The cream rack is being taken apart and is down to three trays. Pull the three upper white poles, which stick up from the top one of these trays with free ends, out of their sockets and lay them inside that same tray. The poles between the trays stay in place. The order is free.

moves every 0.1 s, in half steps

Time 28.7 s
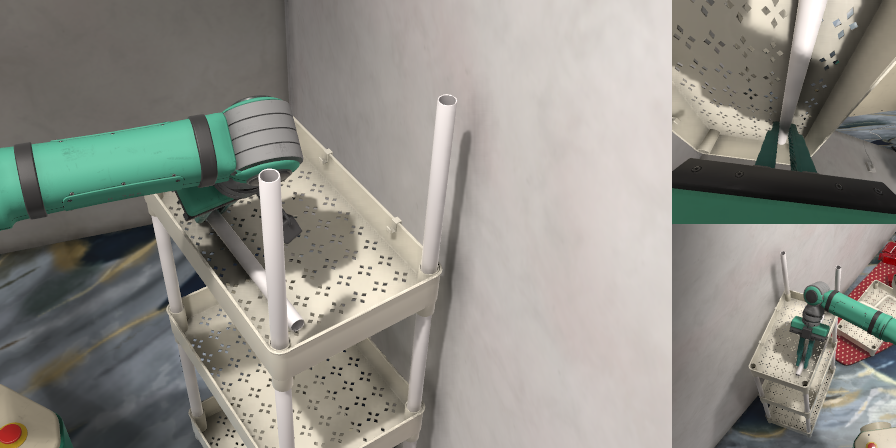C544 R459695455468580550416500446017e390624392

hold
hold
hold
hold
R498502500500500502526
hold
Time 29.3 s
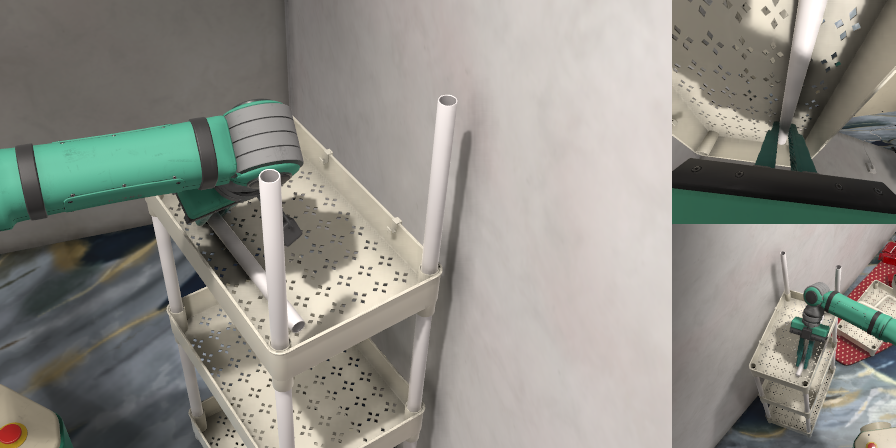C544 R460696455468581550416500445019e391624392

hold
R500504502
R500492502496500498500
R502462498489500489500
R502436494479498482500
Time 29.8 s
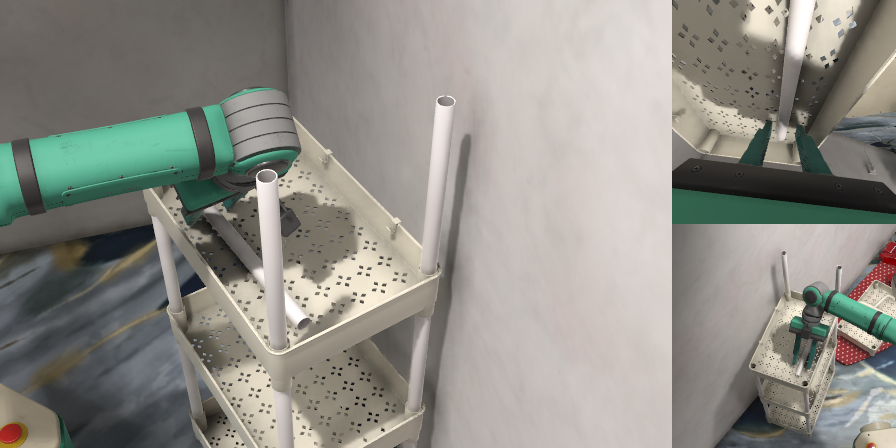C544 R460692455470583547416501445043e389624392

R503436486474498480500
R505450482474496480500
R510458475474496478500
R513464469472498478500
R515470463472498478500
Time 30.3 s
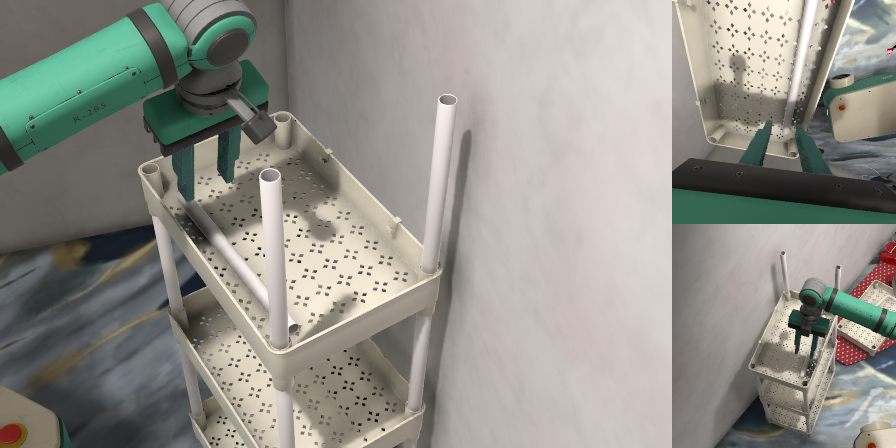C544 R462678449489597523418504443043e386621385

R516476455472496480500
R518482445472496480500
R521486441472496478500
R521490437472496478500
R523494434472496478500
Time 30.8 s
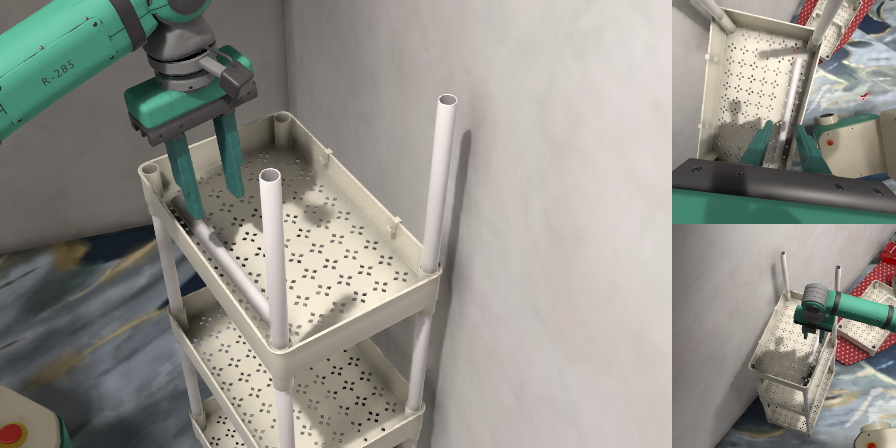C544 R467674433510599496421505439043e386615376

R525500436472496478500
R525502434472498478500
R527504434472498478500
R529506434472496478500e490484479
R527508436472496478500e487488483
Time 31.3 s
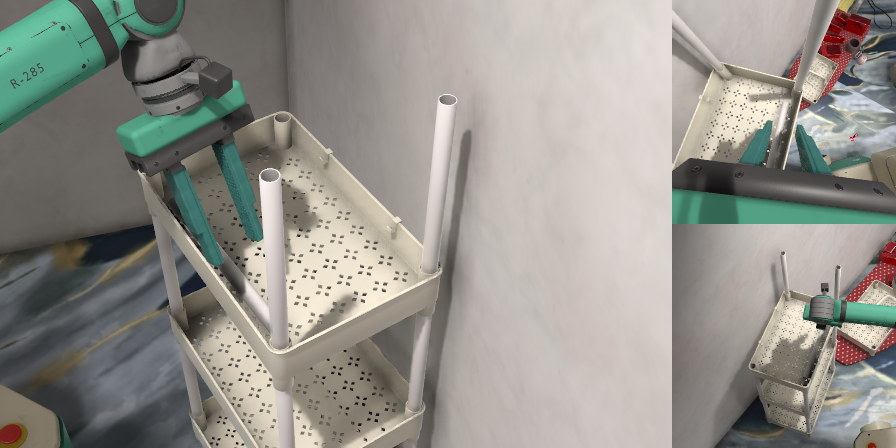C544 R474674417529592473424505435043e383610368

R525510440472498478500
R525510444472498478500
R524510450472496478500
R524510456472496478500
R523510462472498476500e502506506
